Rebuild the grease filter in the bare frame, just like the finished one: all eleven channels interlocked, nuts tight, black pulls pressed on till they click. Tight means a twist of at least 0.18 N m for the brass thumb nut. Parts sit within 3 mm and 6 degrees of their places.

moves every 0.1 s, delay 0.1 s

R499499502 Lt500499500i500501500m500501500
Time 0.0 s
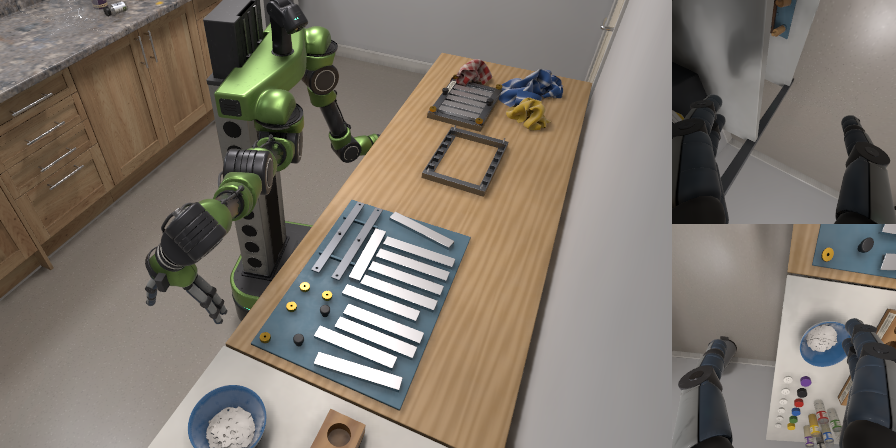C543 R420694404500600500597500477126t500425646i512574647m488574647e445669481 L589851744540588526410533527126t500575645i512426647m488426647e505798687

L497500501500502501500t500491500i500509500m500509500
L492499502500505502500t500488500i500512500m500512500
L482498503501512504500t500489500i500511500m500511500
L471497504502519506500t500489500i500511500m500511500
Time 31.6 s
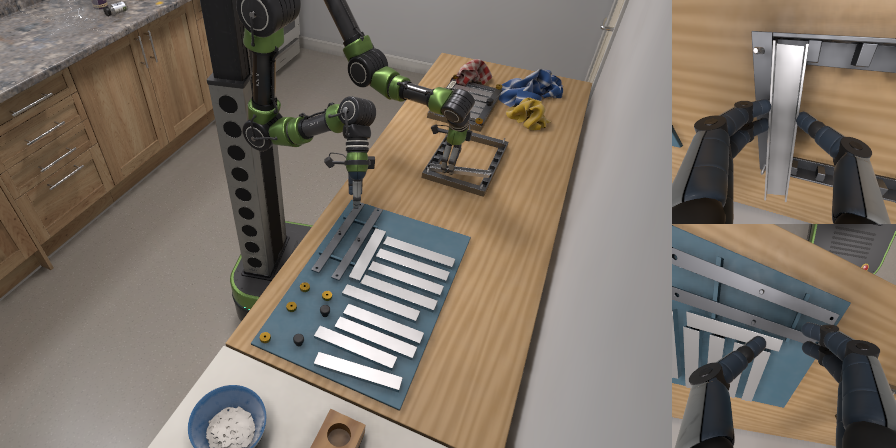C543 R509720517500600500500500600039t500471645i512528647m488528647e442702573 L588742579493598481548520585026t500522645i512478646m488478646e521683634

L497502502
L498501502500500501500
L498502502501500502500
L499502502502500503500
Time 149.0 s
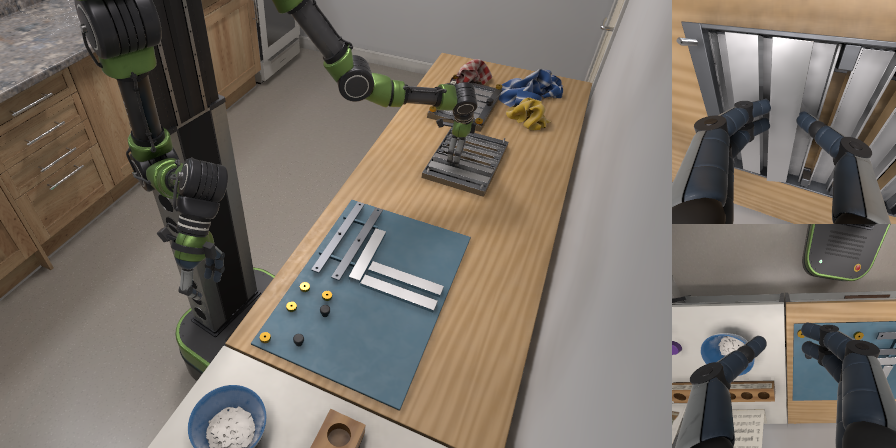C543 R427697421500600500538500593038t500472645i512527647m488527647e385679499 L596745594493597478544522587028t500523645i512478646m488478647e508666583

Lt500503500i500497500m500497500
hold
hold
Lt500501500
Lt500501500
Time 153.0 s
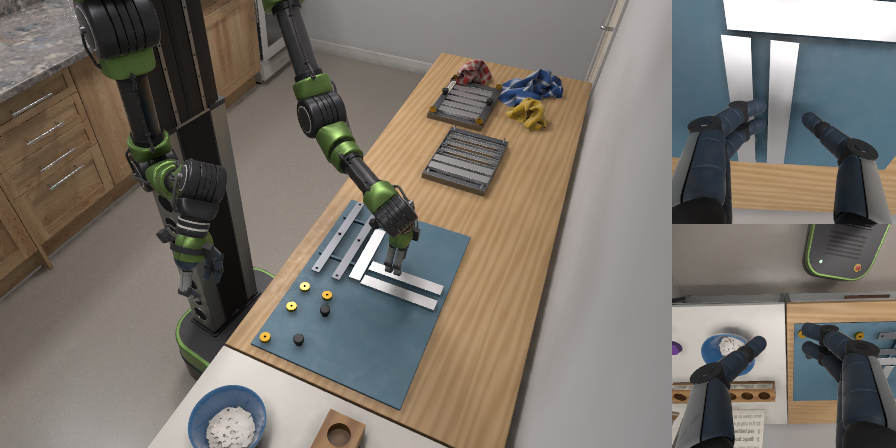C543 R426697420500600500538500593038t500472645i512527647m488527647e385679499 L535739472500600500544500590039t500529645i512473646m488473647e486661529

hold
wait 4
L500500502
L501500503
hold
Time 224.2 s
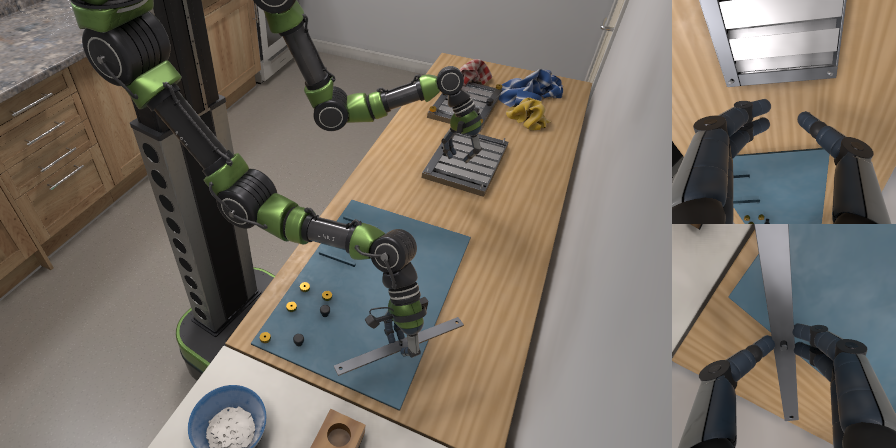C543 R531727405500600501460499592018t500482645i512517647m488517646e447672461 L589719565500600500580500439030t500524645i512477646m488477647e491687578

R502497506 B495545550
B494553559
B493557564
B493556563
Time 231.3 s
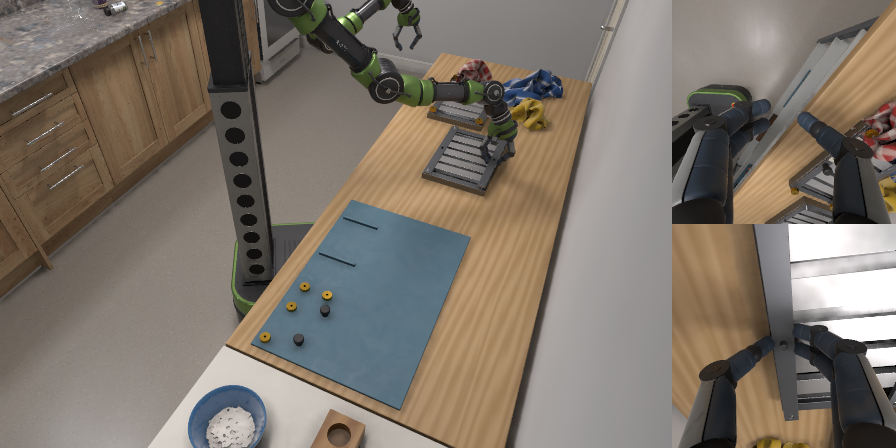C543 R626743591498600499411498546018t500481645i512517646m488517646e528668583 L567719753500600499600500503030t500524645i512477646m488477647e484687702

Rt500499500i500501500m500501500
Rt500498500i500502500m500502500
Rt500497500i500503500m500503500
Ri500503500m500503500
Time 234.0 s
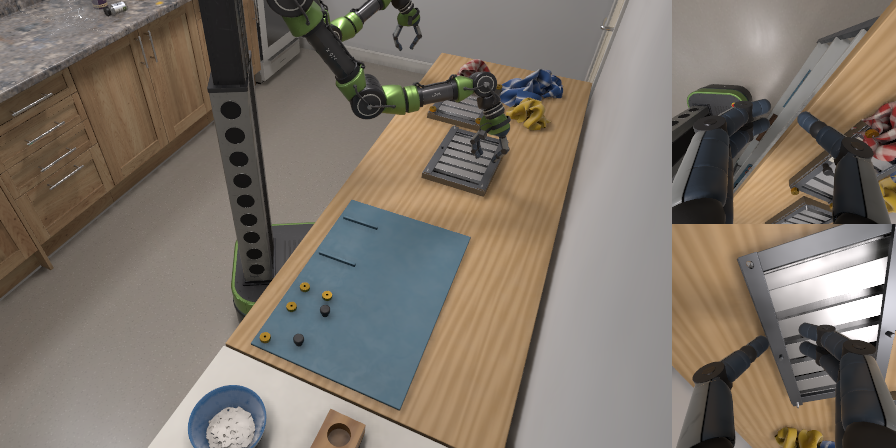C543 R614731578499600500422499563033t500474645i512525647m488524647e516678578 L567719753500600499600500503030t500524645i512477646m488477647e484687702

R441492442499526501500
R441495441499527501500
R441498441499527501500
R441499441500527501500
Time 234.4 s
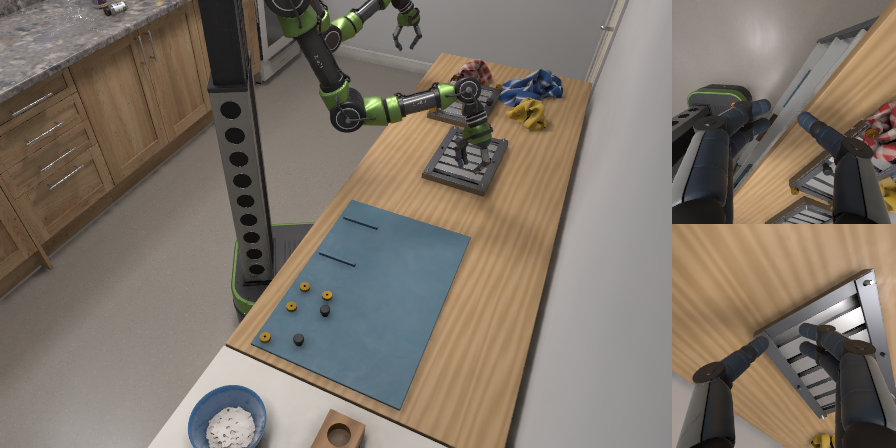C543 R596728560499600500442499582033t500474645i512525647m488524647e502685573 L567719753500600499600500503030t500524645i512477646m488477647e484687702

R440500441500527501500
R440500440499527500500
R440500441499527500500
R441500441499527500500
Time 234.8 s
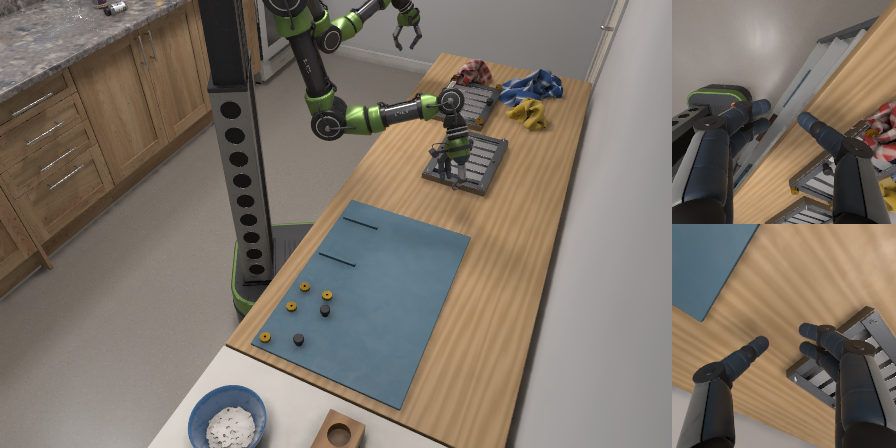C543 R578728542499600501468499595033t500474645i512525647m488524647e490689569 L567719753500600499600500503030t500524645i512477646m488477647e484686702

R441500441499527501500
R441501441500527501500
R441501442500527501500
R441501442499527501500
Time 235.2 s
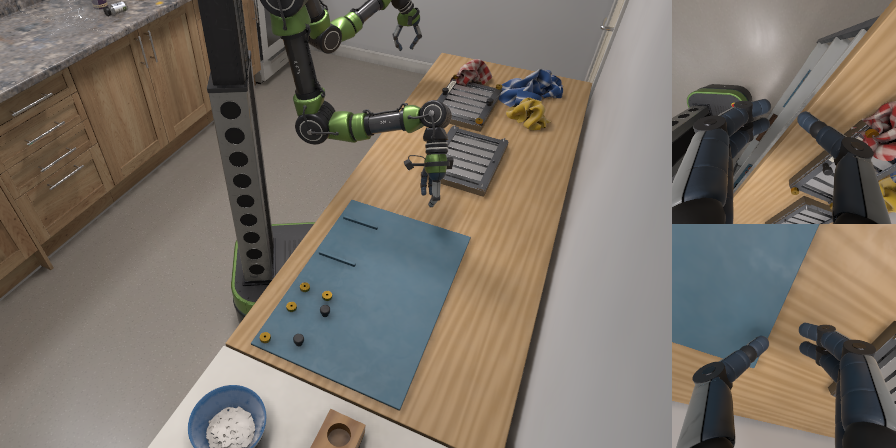C543 R560728524499600501496499600033t500474645i512525647m488524647e480691567 L567719753500600499600500503030t500524645i512477646m488477647e484686702

R441500442499527500500
R441500441499527500500
R440500441499527500500
R441500441499526501500
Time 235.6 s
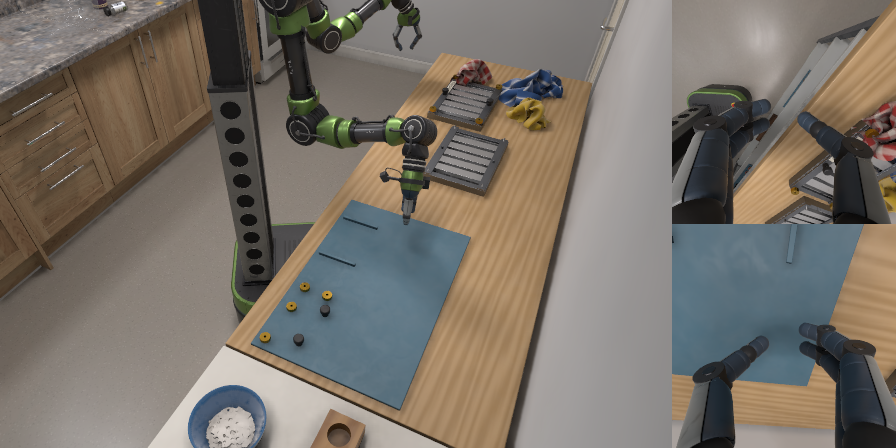C543 R542728506500600501525499597033t500474645i512525647m488524647e475692566 L567719753500600499600500503030t500524645i512477646m488477647e484686702

R441501441499526501500
R441501441499526501500
R441501441499527501500
R441502441499527500500
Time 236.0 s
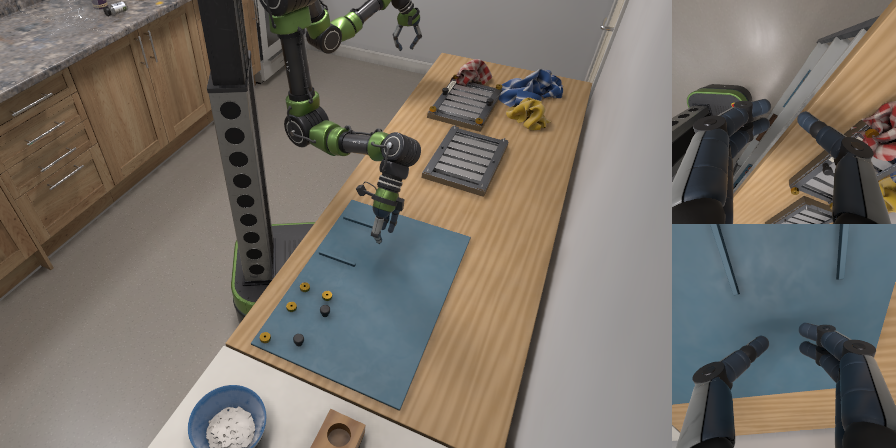C543 R524728488500600501551499586033t500474645i512525647m488524647e474692563 L567719753500600499600500503030t500524645i512477646m488477647e484686702

R441504442499527500500
R441506442499527500500
R442508442500526501500
R445511445500524501500
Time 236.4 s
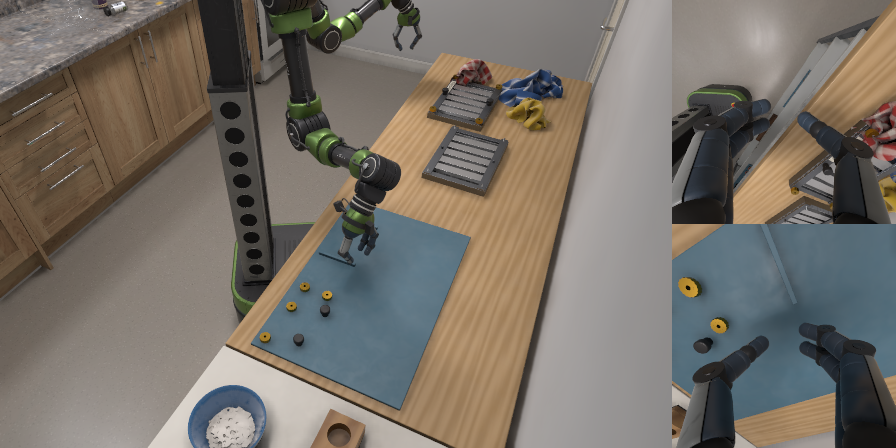C543 R507730470501600501573499568033t500474645i512525647m488524647e475691556 L567719753500600499600500503030t500524645i512477646m488477647e484686702

R450515451499522501500
R461518462499517501500
R472519473499513501500
R483516484
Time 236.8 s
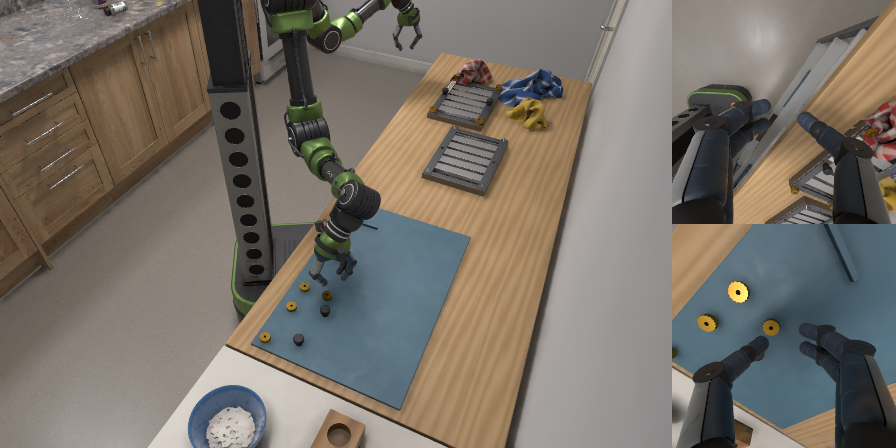C543 R492735456500600501587499550033t500474645i512525647m488524647e476688545 L567719753500600500600500503030t500524645i512477646m488477647e484686702

R491513493
hold
hold
R499501500
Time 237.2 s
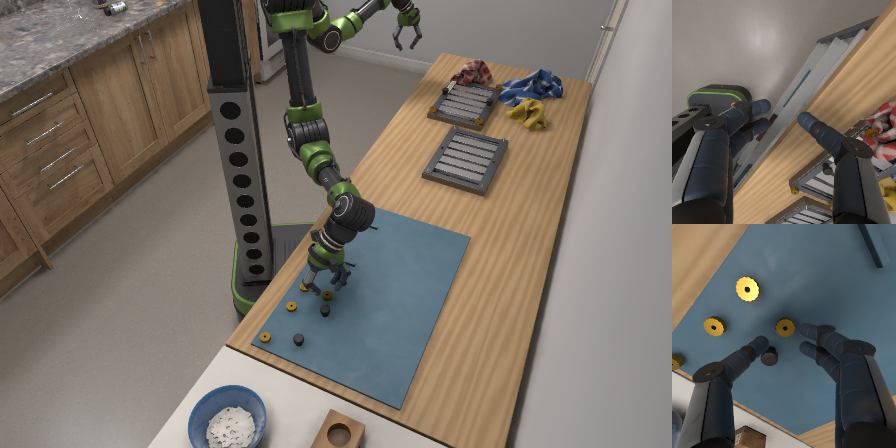C543 R489739453500600501589500546033t500474645i512525647m488524647e476687542 L567719753500600500600500503030t500524645i512477646m488477647e484686702

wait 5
R499499501
hold
R499500502
hold
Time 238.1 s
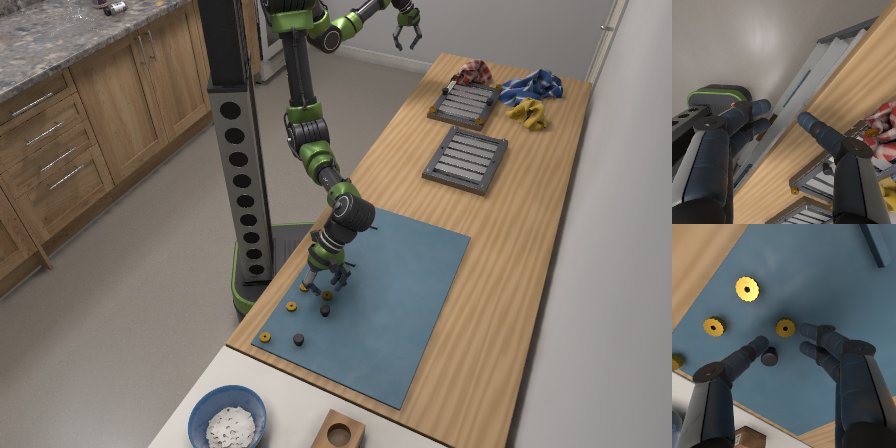C543 R489739453500600500589500546033t500474645i512525647m488524647e476687542 L567719753500600500600500503030t500524645i512477646m488477647e484686702

hold
hold
R499502500
R499505501
R499510501
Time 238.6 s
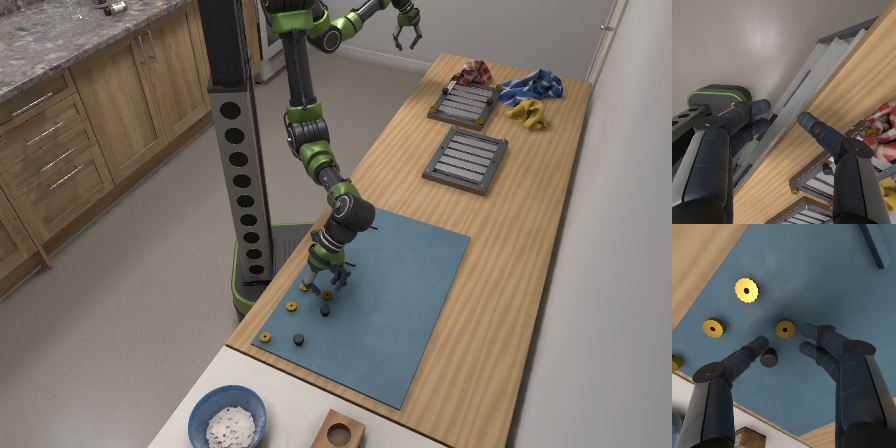C543 R489739453500600501589500546033t500474645i512525647m488524647e476688542 L567719753500600500600500503030t500524645i512477646m488477647e484686702

R499514502499500499500
R499516501
R499516501
R499514501
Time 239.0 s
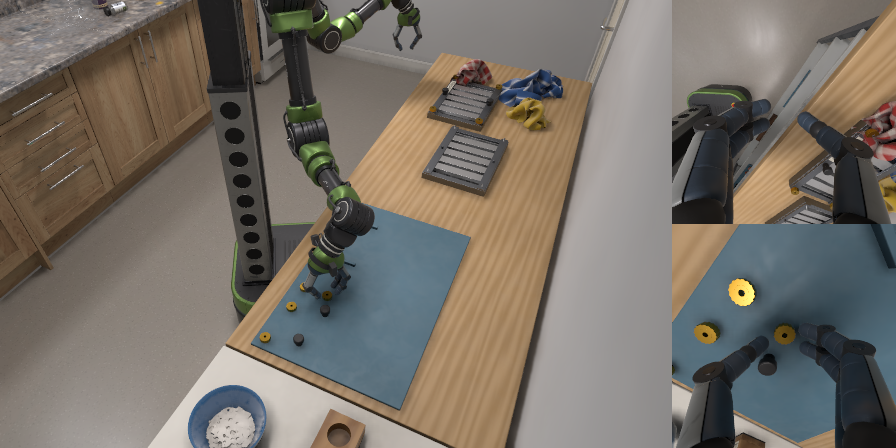C543 R489744453500600500589500546033t500474645i512525647m488524647e476688543 L567719753500600500600500503030t500524645i512477646m488477647e484686702

R499510501
R499506501
hold
hold
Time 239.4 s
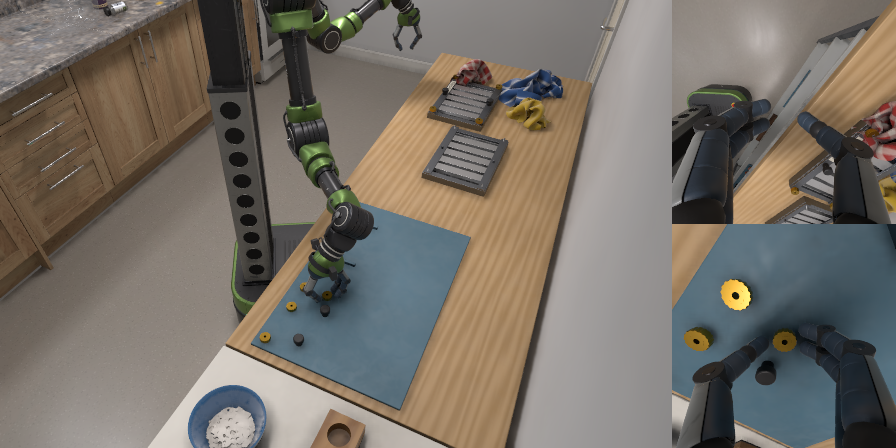C543 R489747453501600500589500546033t500474645i512525647m488524647e476688543 L567719753500600500600500503030t500524645i512477646m488477647e484686702

Rt500504500i500495500m500495500
Rt500505500i500494500
Rm500495500
Rt500505500i500494500m500495500
Rt500505500i500494500m500495500
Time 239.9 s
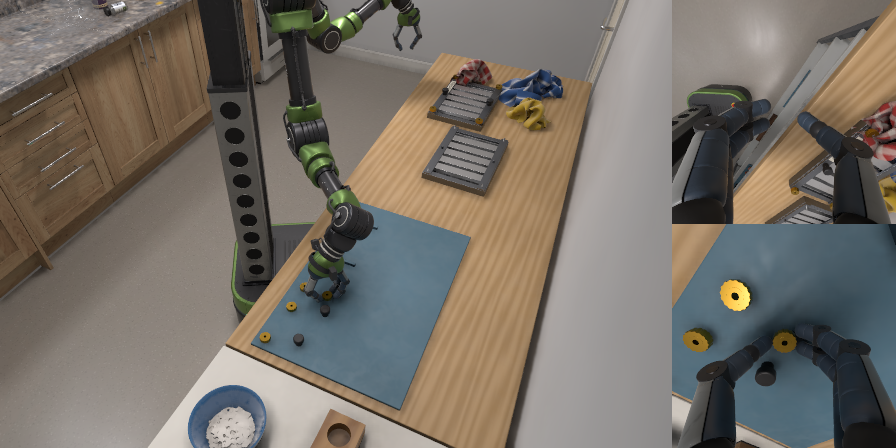C543 R489747453501600500589500546024t500479645i512520647m488520647e476688543 L567719753500600500600500503030t500524645i512477646m488477647e484686702

Rt500502500i500494500m500495500
Rt500499500i500499499m500494500
Rt500504499i500496498m500497499
Rt500510496i500493497m500495497
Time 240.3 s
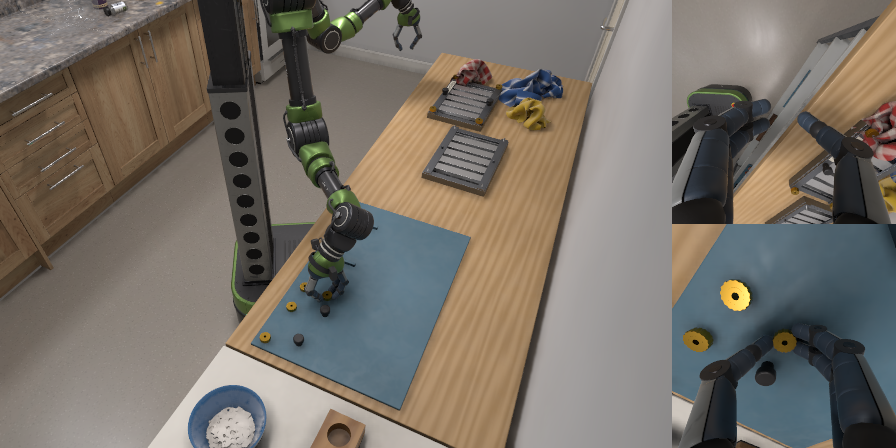C543 R489747454501600500589500546020t500479646i512517648m488516647e476688543 L567719753500600500600500503030t500524645i512477646m488477647e484686702

Rt500514495i500491497m500494497
Rt500511497i500492498m500495498
Rt500509497m500494498
R499499500i500491497
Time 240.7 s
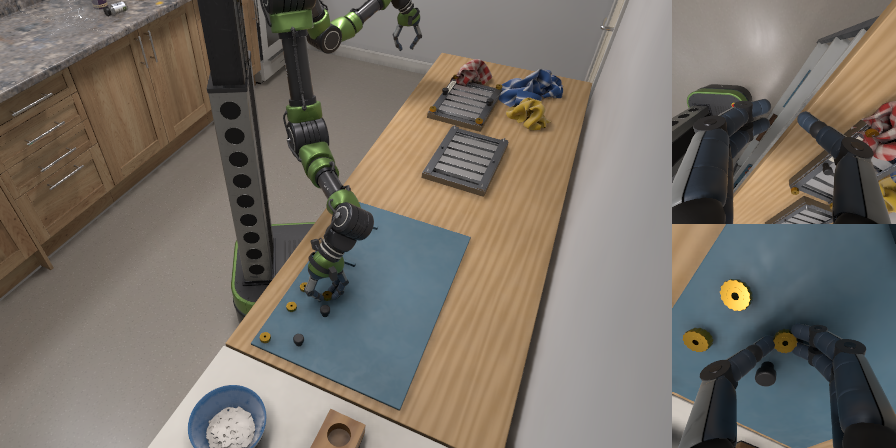C543 R489747453501600500589500546017t500482645i512517647m488516646e476688543 L567719753500600500600500503030t500524645i512477646m488477647e484686702

hold
hold
R499498500t500509497i500490497m500493498
R499495500m500492497
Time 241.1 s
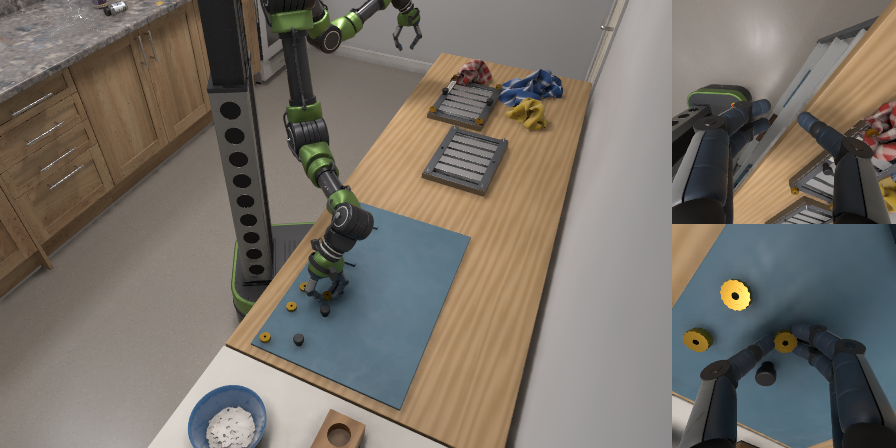C543 R489747453501600500589500546017t500482645i512517647m488516647e476688543 L567719753500600500600500503030t500524645i512477646m488477647e484686702

R499490501t500510496
R501483502500499500500i500490496
R506476507500496500500
R514470513500492500500i500489496
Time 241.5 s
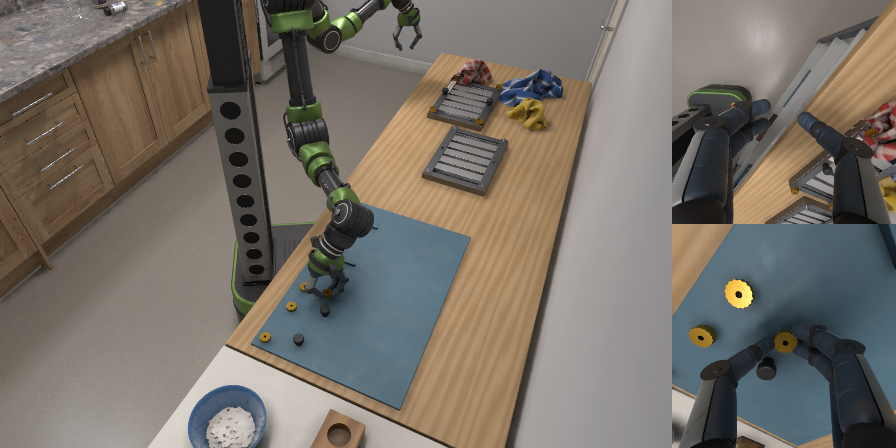C543 R490743454501600500588500547017t500482645i512517647m488516646e476688543 L567719753500600500600500503030t500524645i512477646m488477647e484686702

R525468524500485500500t500511496m500492497
R536468533500479500500
R545471542500473500500m500491497
R551475547500470500500t500512496i500489496
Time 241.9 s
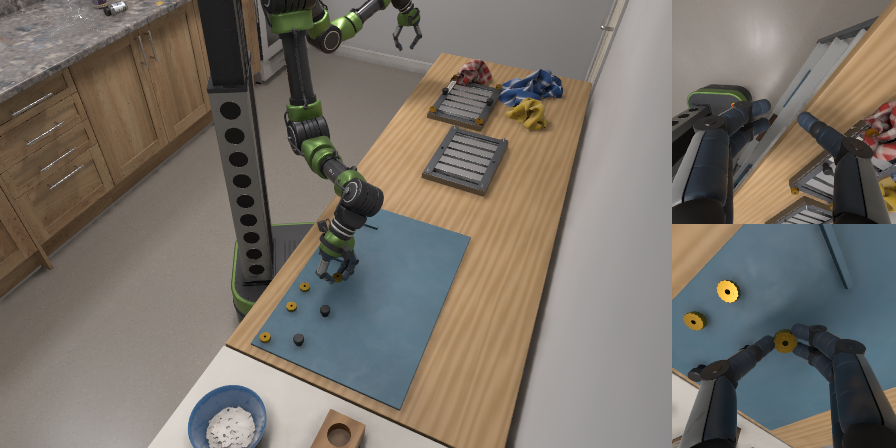C543 R500733462500600499578500563017t500482645i512517647m488516646e476690550 L567719753500600500600500503030t500524645i512477646m488477647e484686702

R555481551501468500500
R557486552501466500500
R558491553501466500500
R559494553500465499500
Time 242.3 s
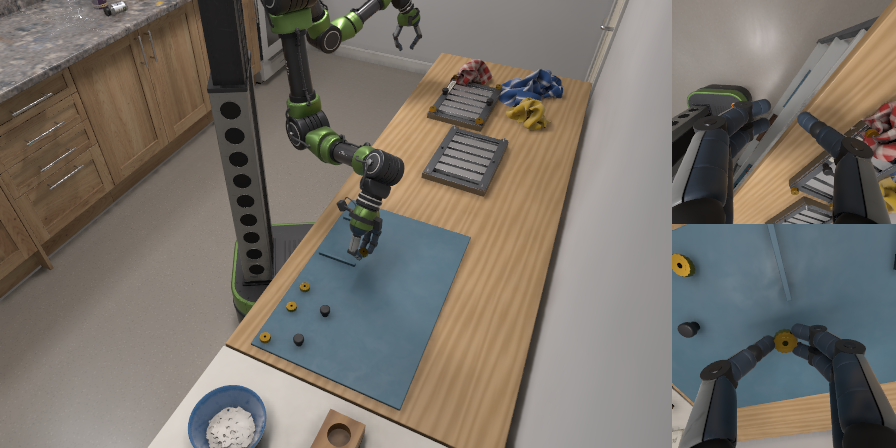C543 R517728478500600500552500586017t500482645i512517647m488516646e474692560 L567719753500600500600500503030t500524645i512477646m488477647e484686702

R559497553500465499500
R559498553500465499500
R559499554501465499500
R560500554501465499500
